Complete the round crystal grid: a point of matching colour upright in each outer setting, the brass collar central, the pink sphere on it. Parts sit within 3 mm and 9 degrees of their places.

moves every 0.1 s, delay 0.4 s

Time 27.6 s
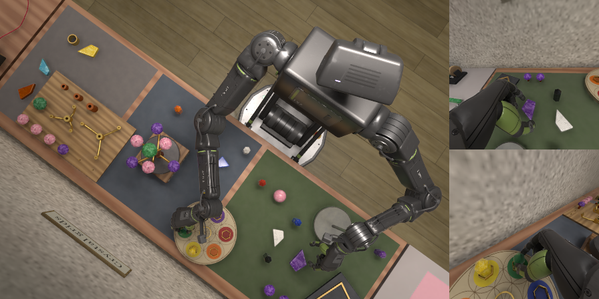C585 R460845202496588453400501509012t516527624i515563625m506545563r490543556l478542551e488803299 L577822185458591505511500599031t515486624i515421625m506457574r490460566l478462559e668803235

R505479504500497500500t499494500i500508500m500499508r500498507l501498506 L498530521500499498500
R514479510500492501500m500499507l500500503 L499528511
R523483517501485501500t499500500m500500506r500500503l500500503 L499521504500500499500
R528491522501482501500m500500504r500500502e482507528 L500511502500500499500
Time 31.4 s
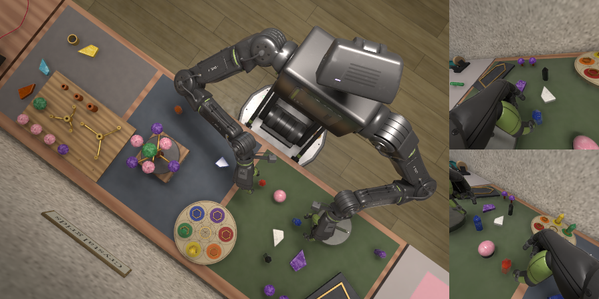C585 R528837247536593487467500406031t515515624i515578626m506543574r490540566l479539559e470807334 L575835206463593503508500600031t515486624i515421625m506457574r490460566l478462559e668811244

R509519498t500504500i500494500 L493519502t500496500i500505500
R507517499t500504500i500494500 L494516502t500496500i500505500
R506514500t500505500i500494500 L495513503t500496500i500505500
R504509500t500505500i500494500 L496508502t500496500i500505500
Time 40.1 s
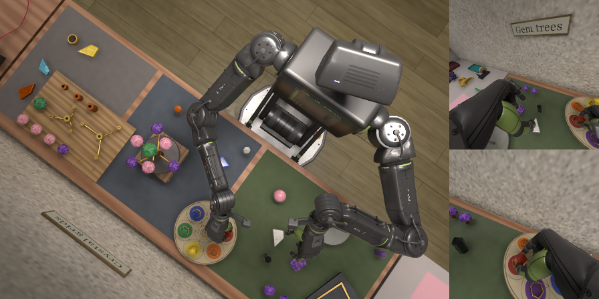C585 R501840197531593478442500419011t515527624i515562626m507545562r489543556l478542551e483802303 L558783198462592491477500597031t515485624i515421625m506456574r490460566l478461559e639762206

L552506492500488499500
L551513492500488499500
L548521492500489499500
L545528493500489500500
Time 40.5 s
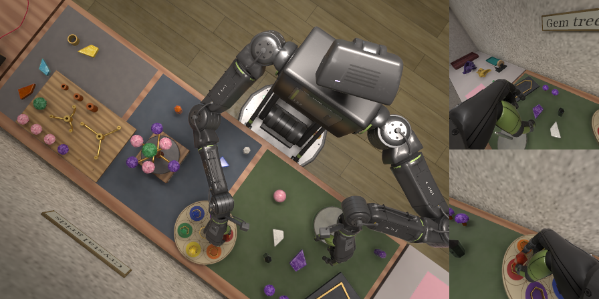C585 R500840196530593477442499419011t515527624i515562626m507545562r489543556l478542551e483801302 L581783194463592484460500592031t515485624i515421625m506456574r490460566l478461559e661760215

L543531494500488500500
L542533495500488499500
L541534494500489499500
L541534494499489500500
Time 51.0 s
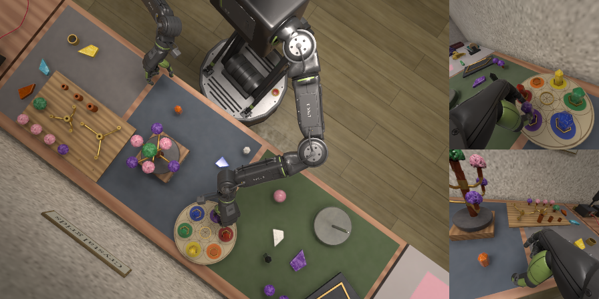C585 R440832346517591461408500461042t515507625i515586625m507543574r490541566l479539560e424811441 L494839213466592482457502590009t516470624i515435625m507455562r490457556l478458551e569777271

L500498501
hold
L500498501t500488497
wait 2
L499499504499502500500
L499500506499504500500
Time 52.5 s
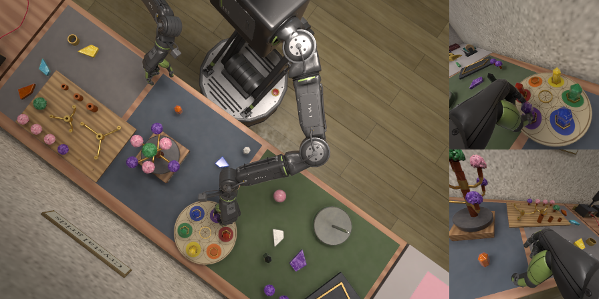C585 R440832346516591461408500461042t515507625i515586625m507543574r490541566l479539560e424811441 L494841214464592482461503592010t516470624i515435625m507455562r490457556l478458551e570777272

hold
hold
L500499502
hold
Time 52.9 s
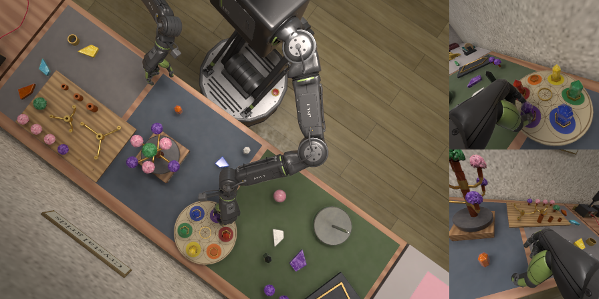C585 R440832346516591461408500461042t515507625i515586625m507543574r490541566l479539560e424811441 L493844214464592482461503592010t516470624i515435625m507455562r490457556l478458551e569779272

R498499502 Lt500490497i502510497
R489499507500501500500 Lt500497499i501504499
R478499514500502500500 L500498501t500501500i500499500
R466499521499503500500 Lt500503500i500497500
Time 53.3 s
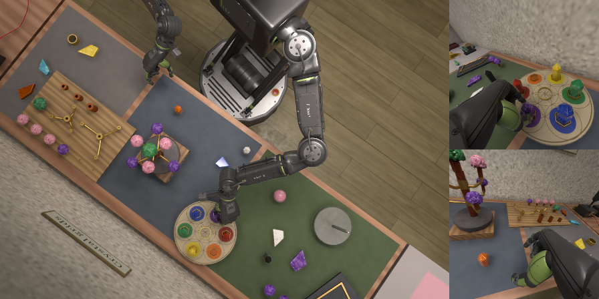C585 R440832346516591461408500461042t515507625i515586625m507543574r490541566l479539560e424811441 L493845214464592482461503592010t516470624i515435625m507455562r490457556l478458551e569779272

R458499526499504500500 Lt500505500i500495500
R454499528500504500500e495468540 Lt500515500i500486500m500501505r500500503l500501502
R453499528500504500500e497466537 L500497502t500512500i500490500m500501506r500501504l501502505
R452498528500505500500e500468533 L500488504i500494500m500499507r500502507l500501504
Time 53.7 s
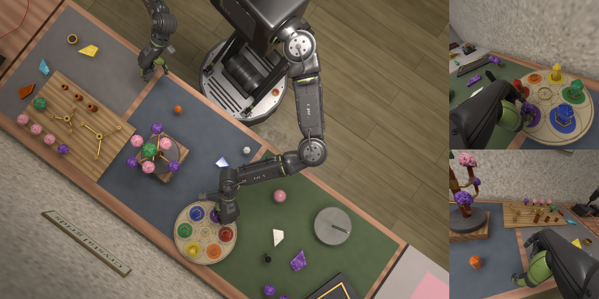C585 R431832351515591461407500463042t515507625i515586625m507543574r490541566l479539560e422806450 L493845214464592482461503592013t516472624i515433625m507455562r490457556l478458551e569779272

R454499528500505500500e502470529 L498478508500501500500m500500506r500501504
R454498528500504500500 L494471520500504500500m500500505r500499503l500500502
R453499528500504500500 L489471533501506500500r500500502
R453499528500505501500 L486477543501508500500m500500502r500500502
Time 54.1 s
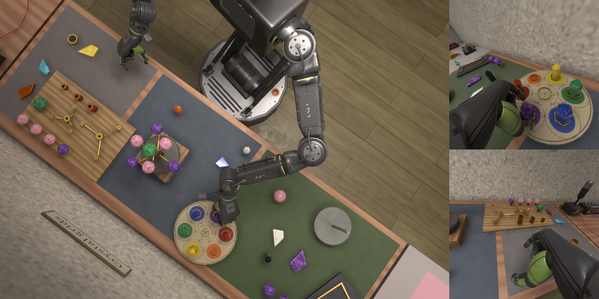C585 R411832362513591460405500470042t515507625i515586625m507543574r490541566l479539560e421792466 L493843215464592482461503592031t515485624i515422625m507456569r490459560l478460555e570778272

R453499528500505501500 L484486549501509500500l500500502
R453499527500505500500 L483494552500508500500r500500502e494501499
R453499527500505500500 L482498552500508500500r500501501e490501498
R453498527499504501500 L482499552501509500500r500501501l501500501
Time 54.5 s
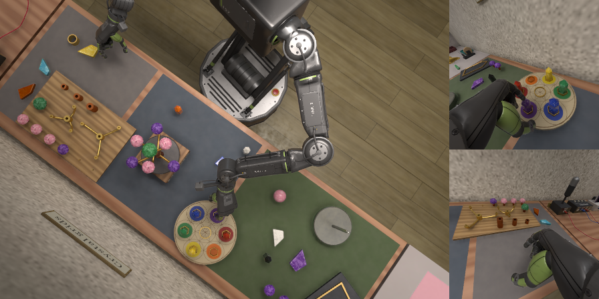C585 R393832373511591459403501475042t515507625i515586625m507543574r490541566l479539560e422783474 L490833225463592485467502594031t515485624i515421625m507456573r490459564l478460557e572775272

R454499527500504501500 L483499551501509500500
R455503527500505500500 L483499552501509500500l501501501
R456508526500505500500 L483499552501508500500
R457516525500505501500 L483499552501508500500e474508500
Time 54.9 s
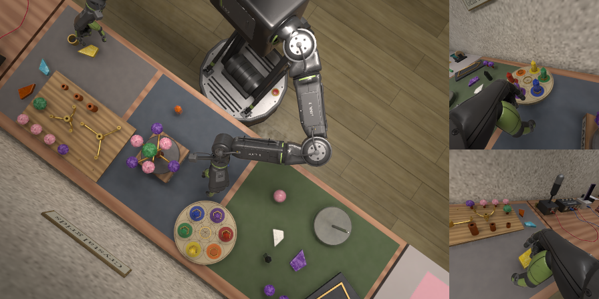C585 R370832386508590458402500482042t515507625i515586625m507543574r490541566l479539560e424776479 L481830250462592491481502598031t515486624i515421625m507456574r490460566l478460559e570775271

R462522522500504501500 L483499551501509500500e471506501
R472521517500503501500 L483499551501509500500e469508502
R482516511 L484499551501509500500e466511505
R491508506 L485499551501508500500e463511507
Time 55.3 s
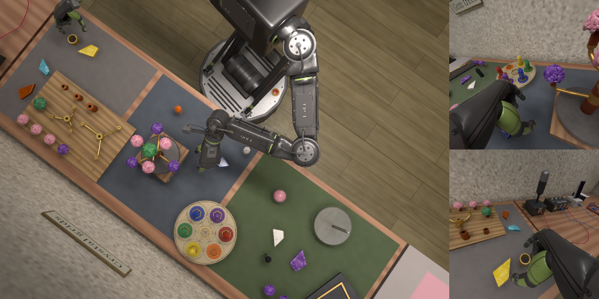C585 R350836397505590458401500489042t515507625i515586625m507543574r490541566l479539560e423778477 L473830273461592496494501600031t515486624i515421625m507456574r490460566l479461560e561779271

R498501502501501500500 L484500551501508501500e461511510
L484503551501508501500e461513513
L485507547500508500500e463514515
L488510536500506500500e472513514
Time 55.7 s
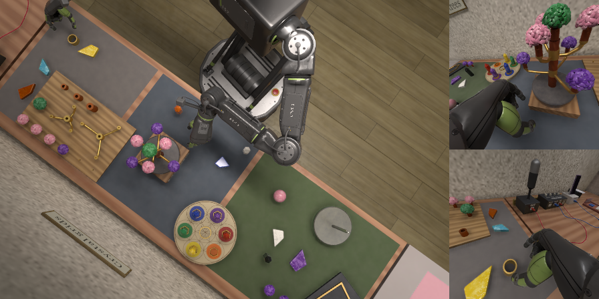C585 R340844403503590457400500491042t515507625i515586625m507543574r490541566l479539560e421783473 L466830295462592502507501600031t515486624i515421625m507456574r490460566l479461560e546783273

L493511524500504500500e482511511
L498507512
hold
hold
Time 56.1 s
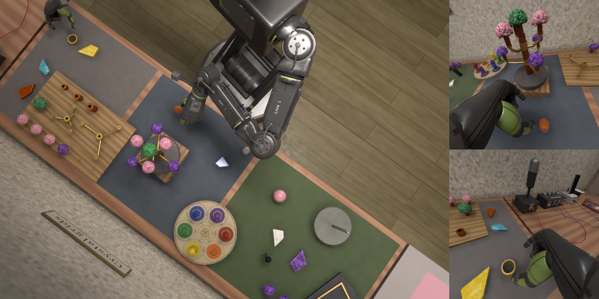C585 R340844403503591458400500492042t515507625i515586625m507543574r490541566l479539560e421783472 L459833315462592506518501598031t515486624i515421625m507456574r490460566l479461560e531789279

hold
hold
hold
R502498499
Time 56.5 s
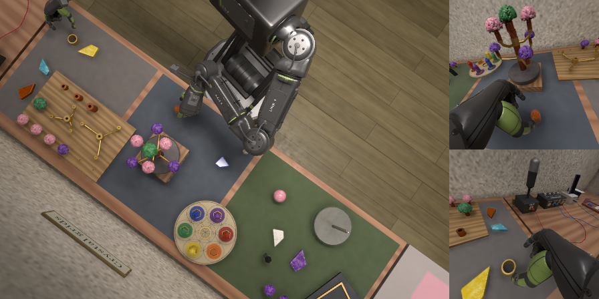C585 R340844403503591458400500492042t515507625i515586625m507543574r490541566l479539560e421783473 L458835318462592507519500598031t515486624i515421625m507456574r490460566l479461560e529791281

L502499499
R502498499
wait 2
R504503499t500504500i500496500 L502505500501501500500t500495500i500505500
R506508497 L502510501
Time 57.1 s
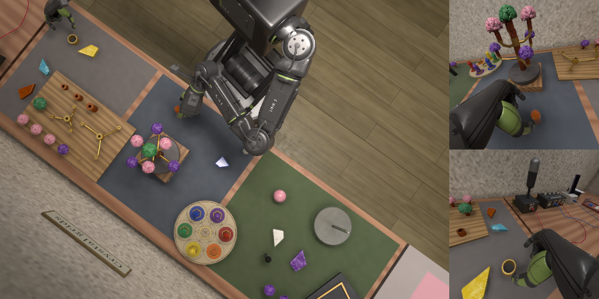C585 R340844403503591458400500492042t515507625i515586625m507543574r490541566l479539560e421783473 L458835318462592507519500598031t515486624i515421625m507456574r490460566l479461560e529791281

R507514494i500495500 L501515501t500495500i500504500
R507517492t500503500i500495500 L499519502500501500500t500496500i500504500
R505519491t500503500i500495500 L496520502i500504500
R503519491t500503500i500495500 L495519502t500497500i500504500e495507506
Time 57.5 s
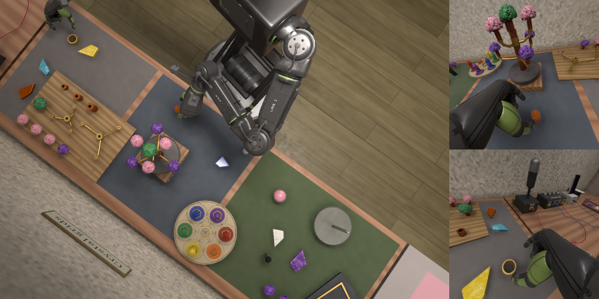C585 R341845402503591458400500492039t515509625i515584625m507543574r490541566l479539560e421784472 L458837318462592508520500598028t516483624i515424625m507456574r490460566l479461560e530792281

R503516491t500503500i500495500 L495516502t500497500i500504500e495505505
R502512494t500504500i500495500 L496513501t500497500i500504500e496504504
R502506496t500504500i500494500 L498508501t500496500i500504500
R502503498t500504500i500494500 L500503500t499496500i500504500
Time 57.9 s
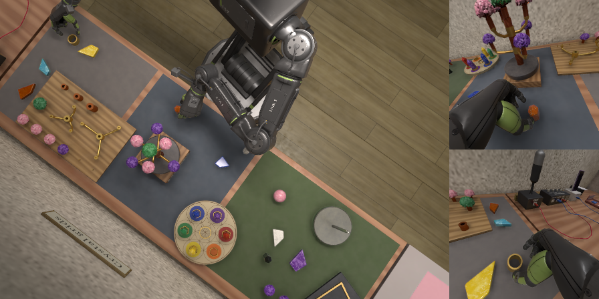C585 R343853399503591458400500492032t515513625i515578626m507543574r490541566l479539560e421789469 L457845319463592508521499598021t516479624i515429625m507456574r490460566l479461560e530796283

Rt500505500i500494500 L501500500t499496500i500504500
Rt500505500i500494500 Lt499496500i500504500
Rt500504499i500496499 Lt500499500i500502500
Rt501509498i502491497m500500498r500500498l500500498 Lt501494498i501507498m500500498r500500499l500500499
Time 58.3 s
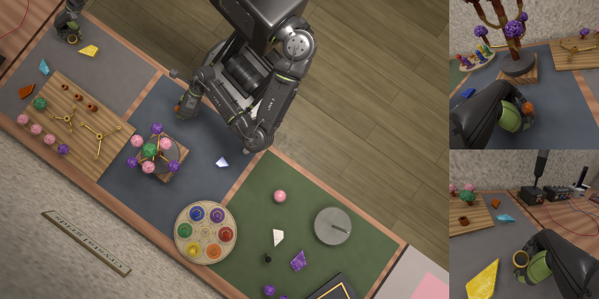C585 R343858397503591458400500492025t515517625i515571626m507543574r490541566l479539560e421791467 L455850319463592508521499598015t516475624i515434625m507456574r490460566l479461560e529797284

R501497499t501515497i502486496m500500497r500500497 L501498500t501488497i502512496m500500497r500500497l500500497
R500488498m500500497r500500497l501500497 L501489500t501486496i502513495m500500497l501500497
R499476495t501515497i502485496m500500497r500500497 L501477500500501500500t501486496i502513496m500500497r500500497
R494463490499499501500m500500497r500500497l501501497 L502464499500507500500m500500497r500500497l501499497
R489455484499498500500m500500497r500500497e490488490 L502455498500514500500m500500497e507471483
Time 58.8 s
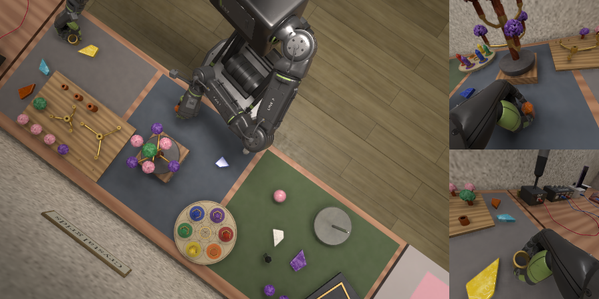C585 R343858397503591458400500492021t515519624i515568625m507543573r490541565l479539559e421791467 L455851319463592508521499598011t515473624i515436625m507456573r490460565l479461559e529797284

R485451480500497500500 L501450498500517501500m500500497r500500497l500500498e510465482
R484452477500497500500m500500497r500501497l500500498 L501452498500517500500t502487497m500500497r500500497l500500498e511468485
R484453477500497500500 L501461499500513500500e509474489
R485455479500498501500m500500497r500501497l500500498 L501472500500508500500m500500497r500499498l500499498e505481493
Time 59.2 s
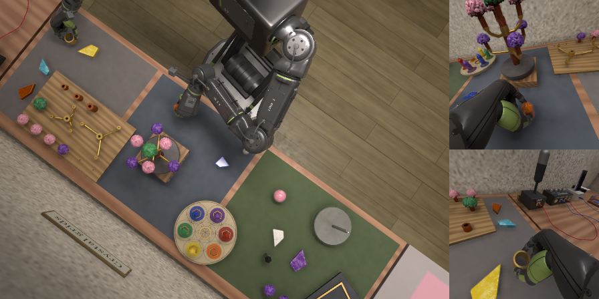C585 R342850394503591458400500492021t515520624i515568625m507543569r490541562l479539556e420789467 L455842319463592510525499597010t515472624i516437625m507456570r490460562l479461556e529793282

R488463483500498501500 L501484500
R492474488 L501494500500501500500
R497485494m500501499r500501499l500501499 Lm500499498r499499499l500499499
hold
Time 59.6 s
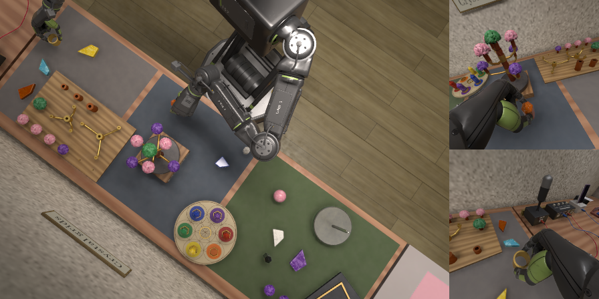C585 R333828384506590458401500487021t515520624i515568625m507543566r490541558l479540553e413784456 L455822319466592519548500588010t515472624i516437625m507456566r490460558l479460553e534778275

hold
Lr500499499
L502499500
B501505502
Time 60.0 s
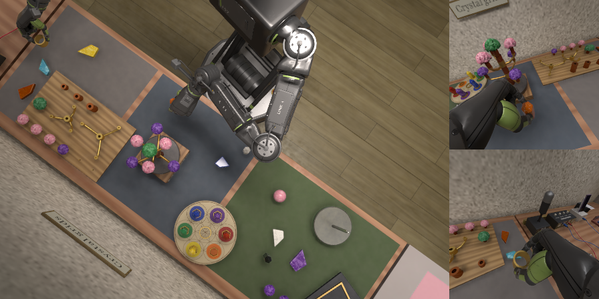C585 R330819379506591458401500486021t515520624i515568625m507544564r490542557l479540552e411782452 L455819319467592519549499587010t515472624i516437625m507456563r490459557l478459552e534777275

B503515505
B504526508
B506535511
B508544514
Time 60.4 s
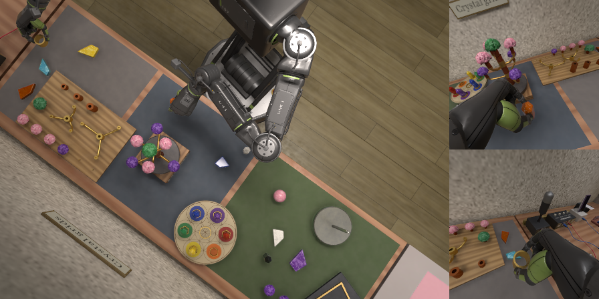C585 R330819379506590458401500486021t515520624i515568625m507544563r490542556l478541551e411782451 L455819319467592519549500587010t515472624i516437625m507455562r490458556l478459551e535777274

B509552517
B509558519
R501498501 B510563520
B511566521
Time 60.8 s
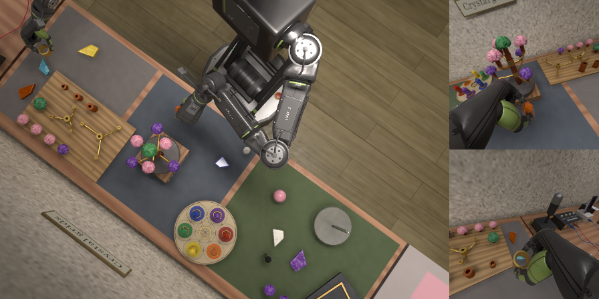C585 R337819364507590458401500483021t515520624i515568625m507544563r490542556l478541551e417782435 L464819307467592518547500588011t515472624i516437625m507455562r490458556l478459551e547777262

B511567521
B511566521
B510564521
B510560520
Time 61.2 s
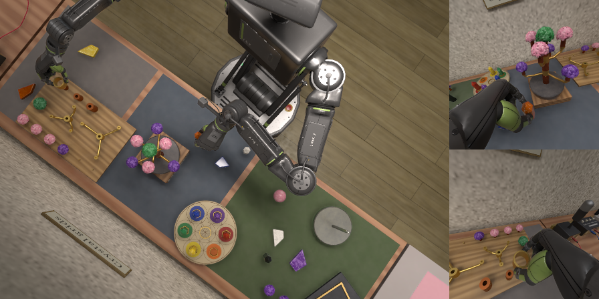C585 R353819331509591458403500477021t515520624i515568625m507544563r490542556l478541551e430782406 L483819281466592516542500591010t515472624i516437625m507455562r490458556l478459551e569777241

Rt503515497m500501499r499501499l500501500 B509554518
B508547515
B506540512
B505531510
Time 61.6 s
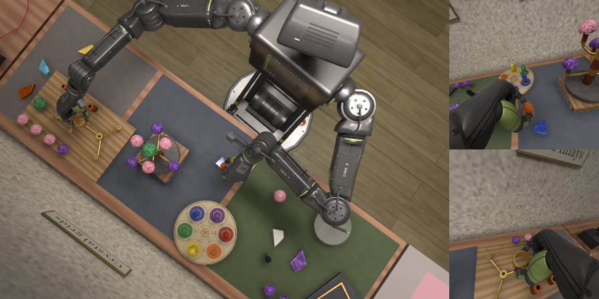C585 R371819299511591459404500472021t515520624i515568625m507544563r490542556l478541551e441782383 L503820257465592514537499593010t515472624i516437625m507455562r490458556l478459551e588777225

B504520507
B502509503
Rt500515497
hold
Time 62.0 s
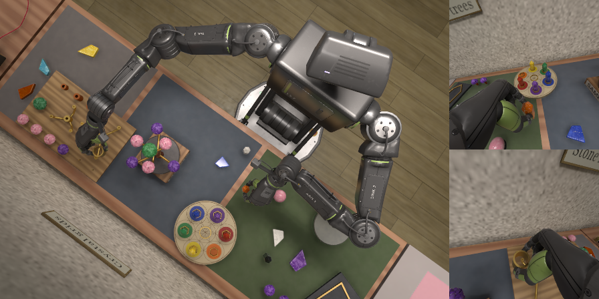C585 R388819274513591460405499468022t516520624i515568625m507545562r489543556l478542551e454782361 L522819238464592513532499595010t515472624i516437625m507455562r490458556l478459551e607777210

hold
hold
hold
hold
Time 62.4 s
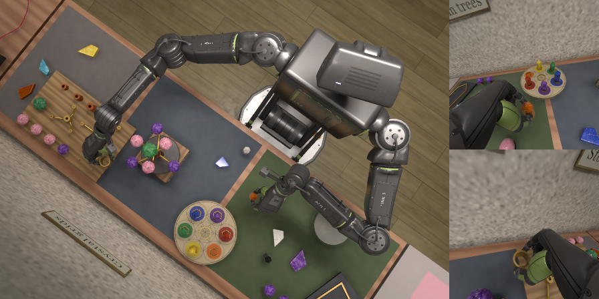C585 R392819268514591460406500466021t516520624i515568625m507545562r489543556l478542551e457782355 L526819234464592512531499595010t515472624i516437625m507455562r490458556l478459551e612778206

hold
hold
hold
L496498491500501500500
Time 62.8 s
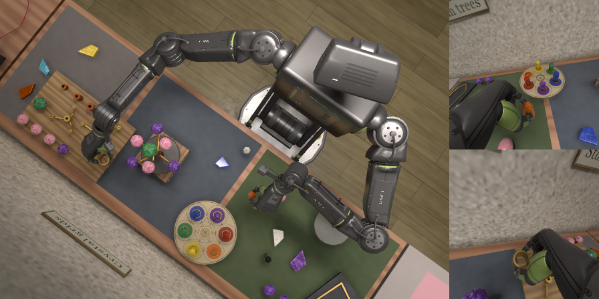C585 R392819268514590460406500466021t515520624i515568625m507545562r489543556l478542551e457782355 L526819234464592512531500595010t515472624i516437625m507455562r490458556l478459551e613777206

L489499480500502500500t503486496r500499499
L482499468500504500500
L478499462501505501500e502493499
R502498500 L475499458501505501500e499493499
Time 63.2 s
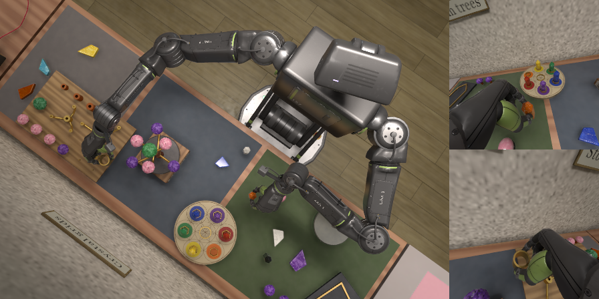C585 R392819268514590460406500466021t515520624i515568625m507545562r489543556l478542551e457782355 L526819234464592512531499595011t515472624i516437625m507455562r490458556l478459551e613777206

L474499457500505501500e495493499
L474498457500506501500
L474499458500506501500
L474499458500505501500
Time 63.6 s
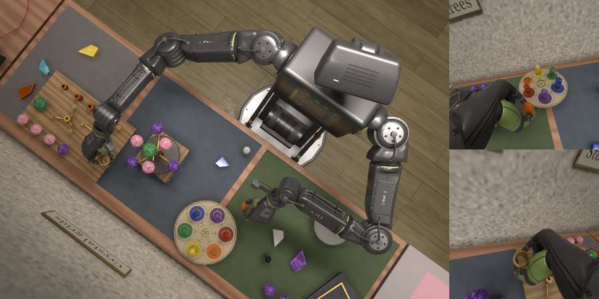C585 R392819268514591460406500466021t515520624i515568625m507545562r489543556l478542551e457782355 L517820220465592515537499593010t516471624i516437625m507455562r490457556l478459551e614775205

L474503458500505500500
L476511460500505501500
L478521464500505501500e473507508
L482531470500505501500t501487496
